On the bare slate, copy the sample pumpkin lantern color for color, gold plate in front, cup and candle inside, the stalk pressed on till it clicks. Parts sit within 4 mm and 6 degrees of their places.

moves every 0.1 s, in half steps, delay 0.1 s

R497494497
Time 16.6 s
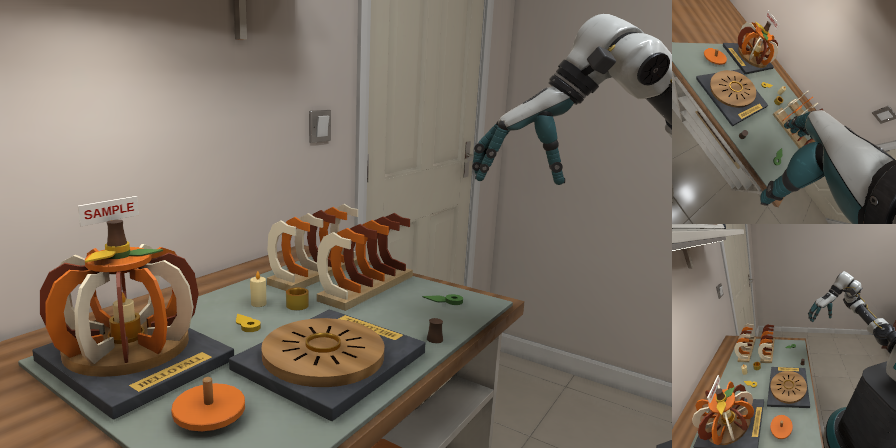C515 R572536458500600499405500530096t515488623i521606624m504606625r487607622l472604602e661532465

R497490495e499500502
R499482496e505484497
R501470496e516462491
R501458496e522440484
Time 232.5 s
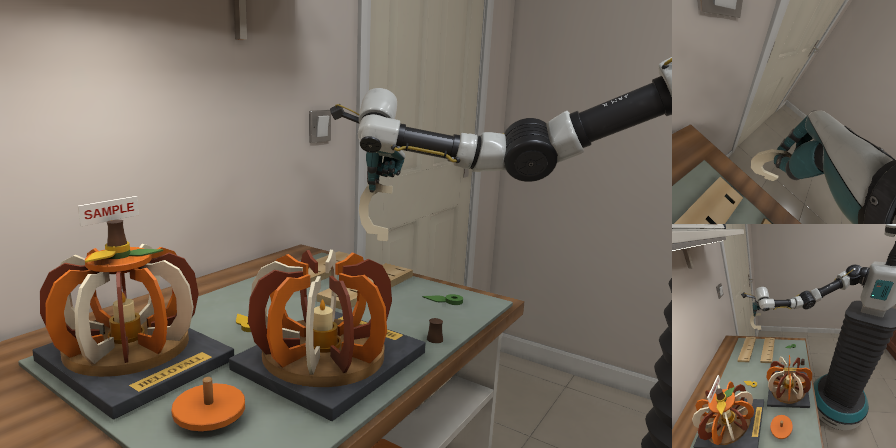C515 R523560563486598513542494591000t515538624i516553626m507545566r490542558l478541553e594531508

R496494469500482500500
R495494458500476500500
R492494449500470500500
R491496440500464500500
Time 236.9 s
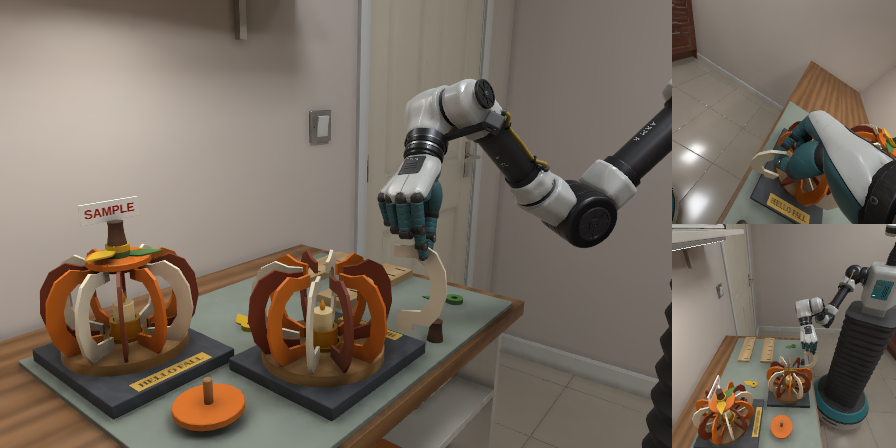C515 R531558430513598485446494416000t515537624i516553626m507545566r490542558l478541553e603553472

R448506491499466502500
R457506496499472502500
R466504499499478502500
R477502499501486503500
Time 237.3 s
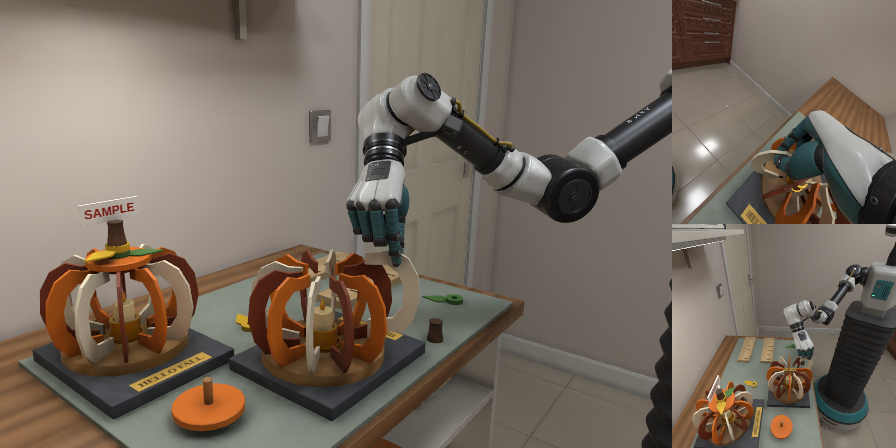C515 R521560429516598488468494406000t515537624i516553626m507545566r490542558l478541553e592541468

R487500500501492503500
R496500499499496502500
R500498500499498502500
hold
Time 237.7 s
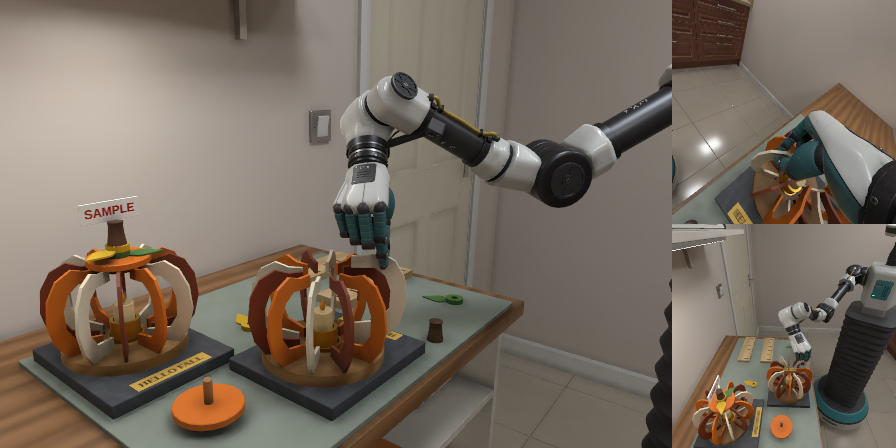C515 R517561429516598489475493403000t515537624i516553626m507545566r490542558l478541553e589535466

hold
hold
R499496497500504500500
R494496498500506500500
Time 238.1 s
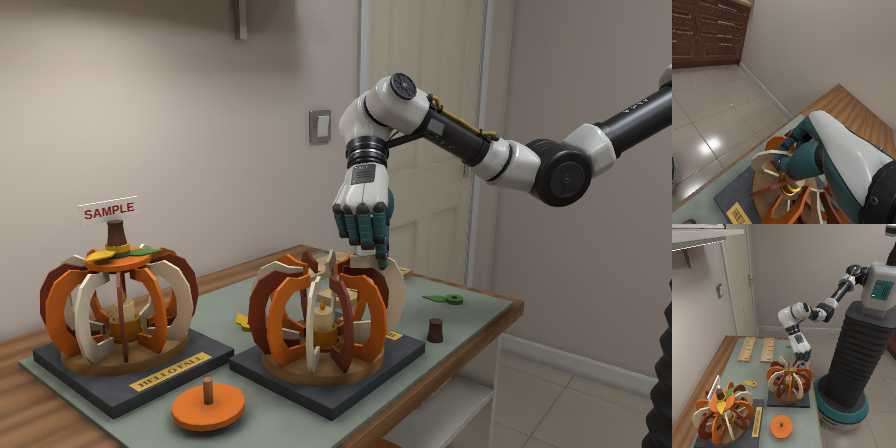C515 R517561429515598489475493403000t515537624i516553626m507545566r490542558l478541553e589535466

R492498497499506502500
R494498498497504501500
R499498497
R501498498500502500500
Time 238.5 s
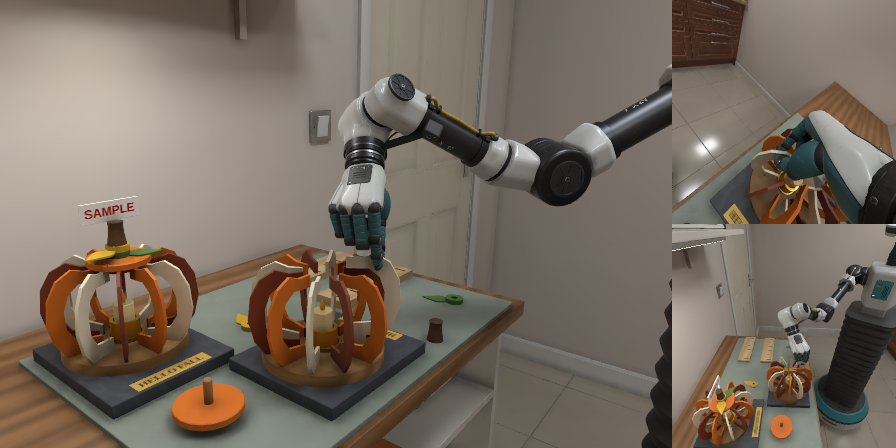C515 R515561429515598488472492404000t515537624i516553626m507545566r490542558l478541553e589535466

hold
R503498499t502507498
hold
hold
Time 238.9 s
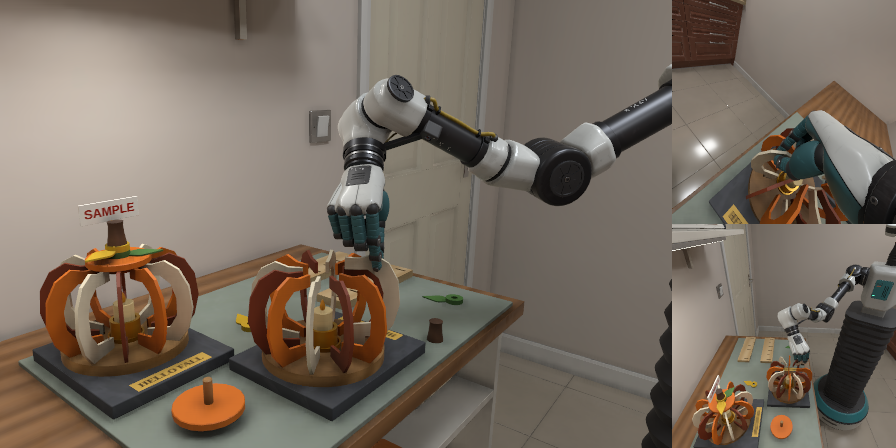C515 R515562429515598488471492405000t515537624i516553626m507545566r490542558l478541553e589535466

hold
R503498499500498500500
R503498497500496500500
R503498497500496500500
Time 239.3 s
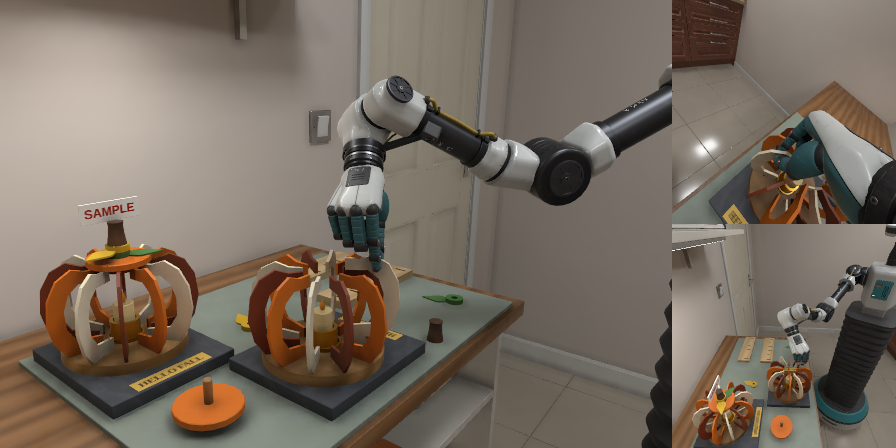C515 R515562429515598488472492404000t515537624i516553626m507545566r490542558l478541553e589535466

R503498497
R504500499
R504502499
R504502499
